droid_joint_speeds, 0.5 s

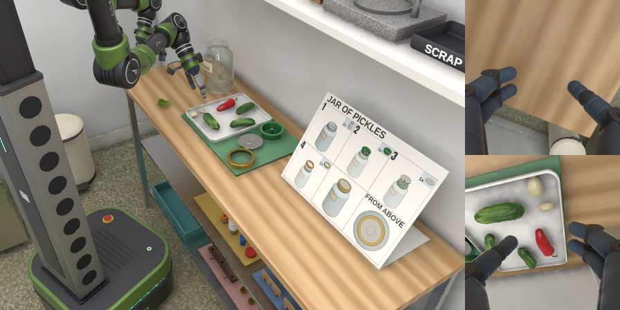R joints -19 -1 95 -39 -112 -48, 454 -189 121, 23 -12 -97, 45 89 0, 59, tips 0 -39 145, 12 37 146, -12 37 146. L joints 0 30 45 12 -113 -8, 559 165 78, 3 -27 -96, -100 3 -4, 60, tips 0 39 145, 12 -38 147, -12 -38 147. Torso joints 767. Base. Camera -541 -1151 934, 60 49 -63, 63 -78 -1

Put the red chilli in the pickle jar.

[0.30, 0.37, -0.53, -0.01, 0.39, -0.67, 0.66, 0.000, 0.005, 0.000, 0.000, -0.005, 0.000, 0.000, -0.005, 0.000, 0.00, 0.00, 0.00, 0.00, 0.00, 0.00, 0.52, 0.000, 0.000, 0.000, 0.000, 0.000, 0.000, 0.000, 0.000, 0.000, 0.000, 0.000, 0.000, 0.000]
